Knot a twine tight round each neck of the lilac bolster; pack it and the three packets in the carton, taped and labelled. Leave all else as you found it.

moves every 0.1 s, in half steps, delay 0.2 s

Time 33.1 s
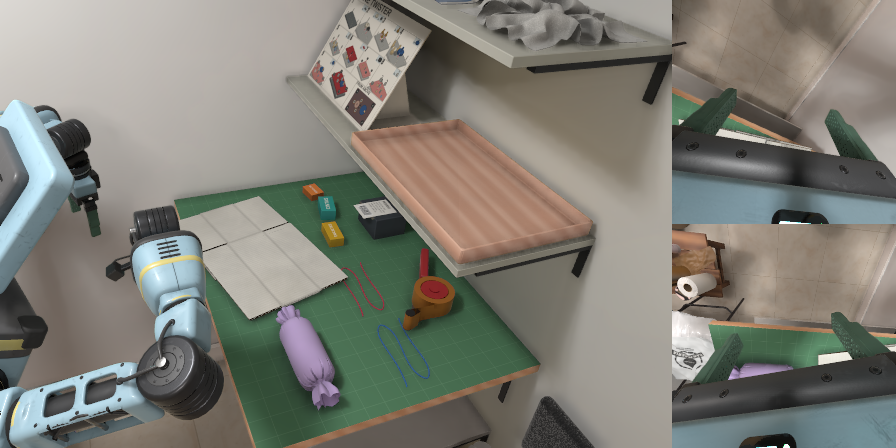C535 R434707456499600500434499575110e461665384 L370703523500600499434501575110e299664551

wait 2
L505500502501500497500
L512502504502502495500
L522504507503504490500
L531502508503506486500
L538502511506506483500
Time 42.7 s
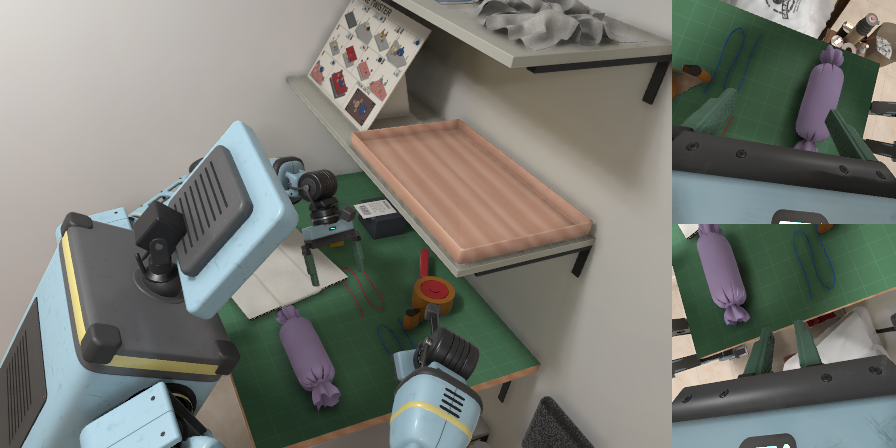C535 R554714436485581557597500525026e528678337 L523713499529581449413500451110e437689560

hold
hold
hold
hold
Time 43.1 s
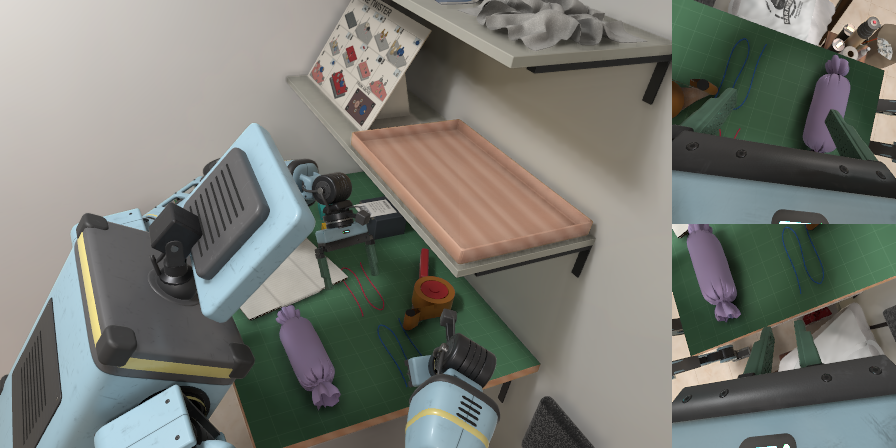C535 R559713434486581557597500524026e533678334 L528713497528581449412500452110e446689559

hold
hold
hold
R500502500 L500502500
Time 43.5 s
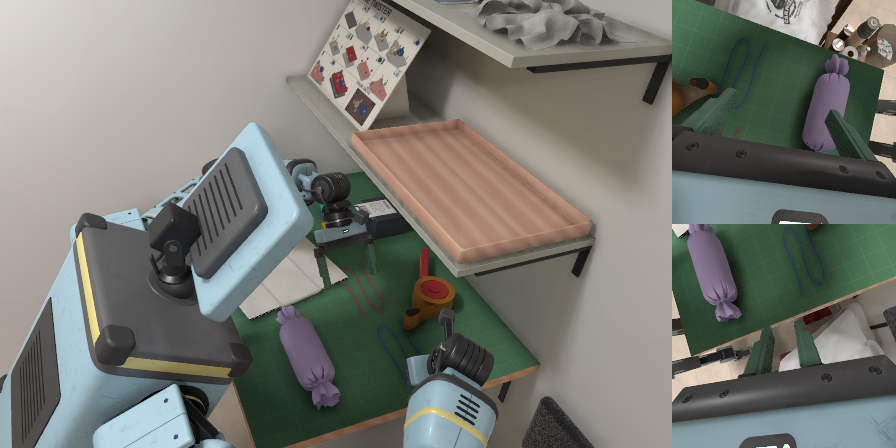C535 R558713434486581557597500524026e532678334 L528713497528581449412500452110e445689559

R500514500e510546503 L500512500e508536499
R500532500e520596508 L500530500e516578498
R502546499499500503500e521620511 L502544499e519596495
R503544501e516610515 L503542501e519588493
R500538500e513598517 L501536502e515576494
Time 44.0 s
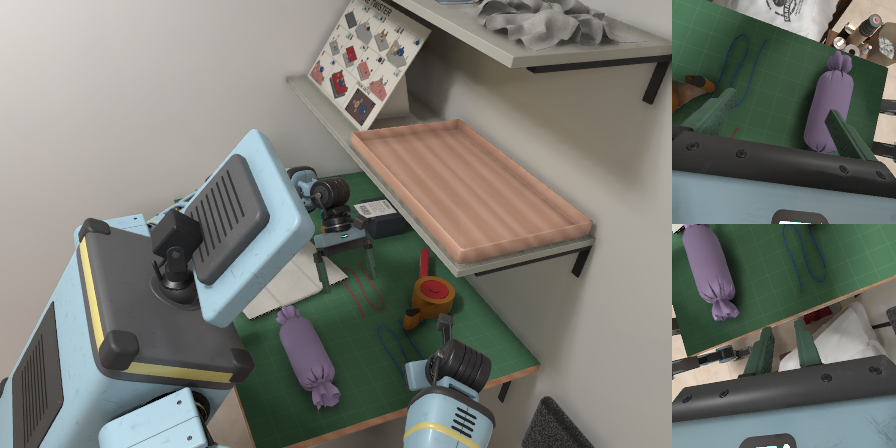C535 R558718434486581557597500524026e534689335 L528718497528581448412500452110e447697559

R497522499e511584517 L497524499e516562492
Re508554516 L499506498e511534494
Le505512496
hold
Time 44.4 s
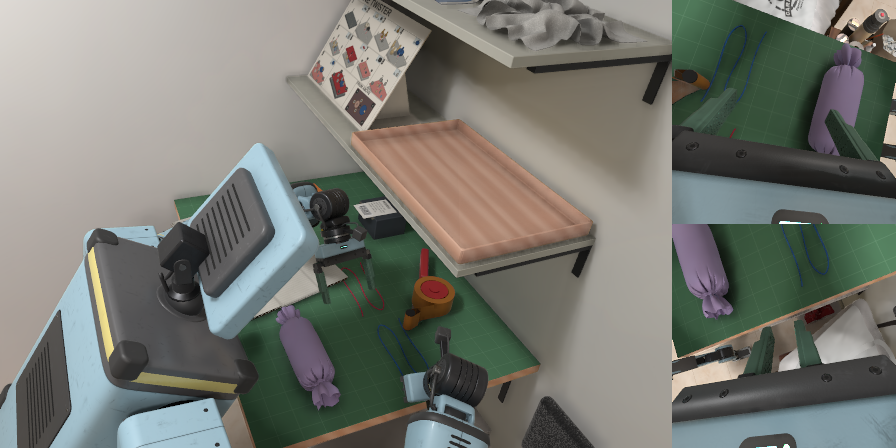C535 R558725434485581557597501524026e538710338 L528725497528581448412500452110e451714558

hold
hold
R503504497497502499500 L507508495504500500460
R507508491495506498500 L517516489508502504460
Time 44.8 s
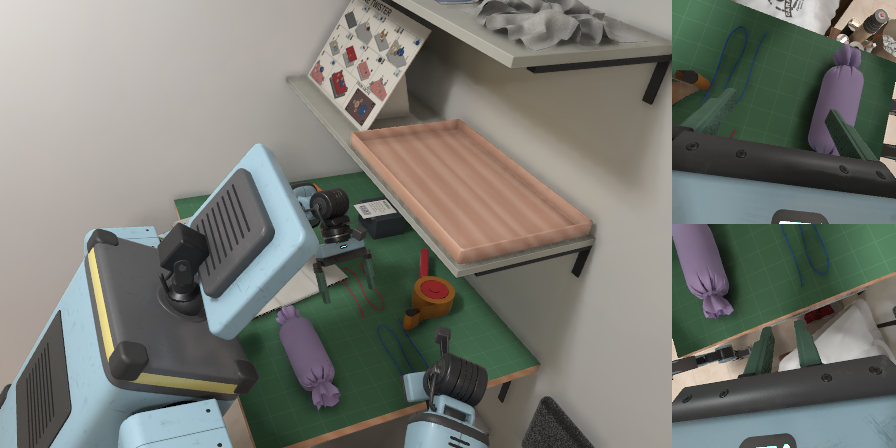C535 R558725434485581557597501524026e538713339 L528724497528581448412500452110e452716557

R513516482490512497500 L535530480516504509460
R519524476484516497500 L552542472521504511460
R524528472480518497500 L561550464526506512460
R525530469480518497500 L563554464528506513460
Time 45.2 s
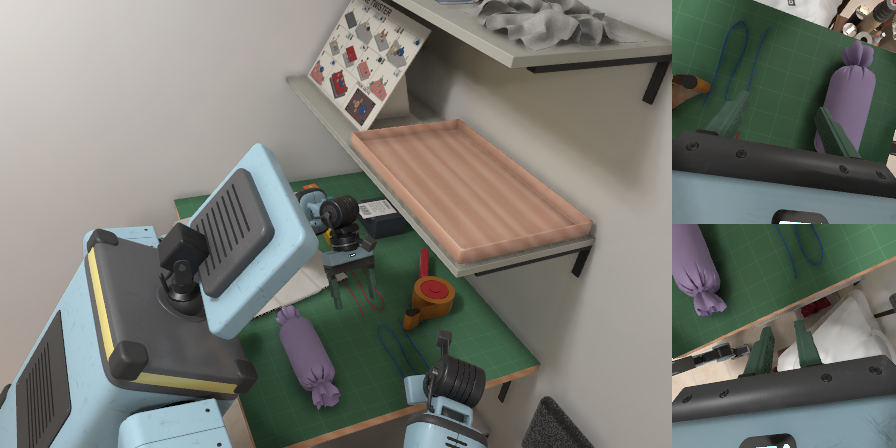C535 R560727431490584553598500518026e538712338 L534729494523586455411500454075e457714553

R524532468480518497500 L563554464530506512460
R524532468478520498500 L563554464530506512465
R522528473480518499500 L562552466528506511500
R519526476483516500500 L555548471525504510500
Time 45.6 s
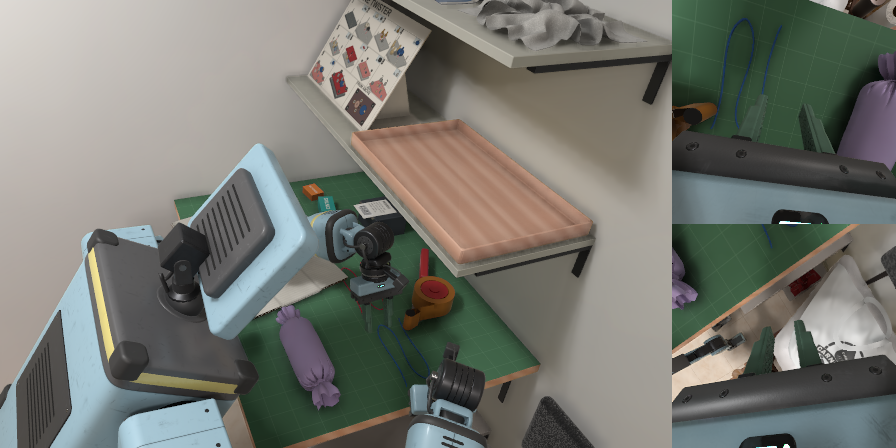C535 R566734425498592540600500504026e537712337 L547741486512596473409500458033e473711538

R515518482487512500500 L541534478520502508500
R508510488491508499500 L525520487512502504500
R504506494 L511508494
hold
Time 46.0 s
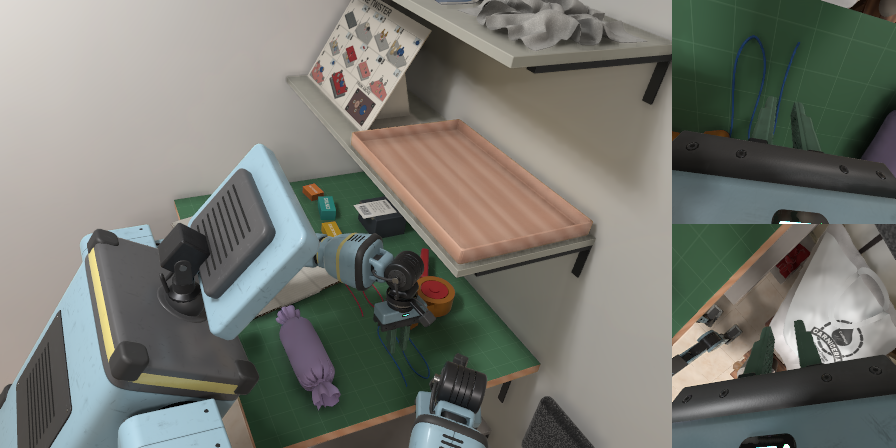C535 R570739420502596529600500493026e538711338 L558750480504599489408499461020e485707518

R500500500
hold
L500502500
L500510500
L500520500
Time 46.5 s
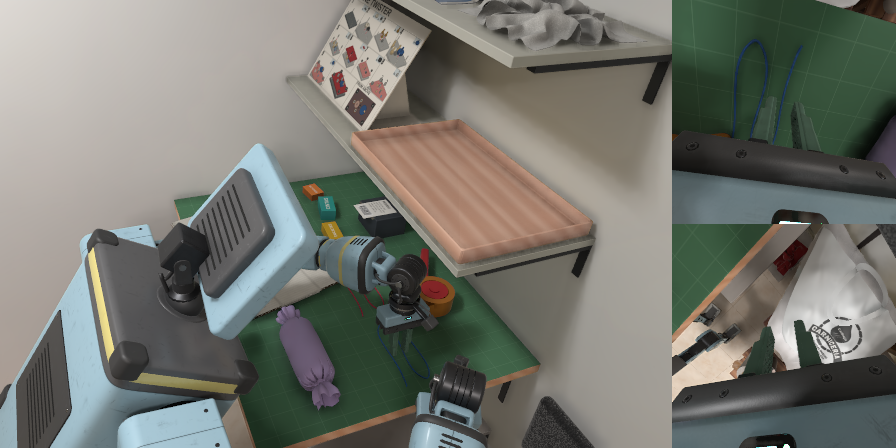C535 R570739420503596528600499492026e538711338 L558750480504599490408500461020e486707515

L502534499
L503544501500498500500
L500544500
L500536500
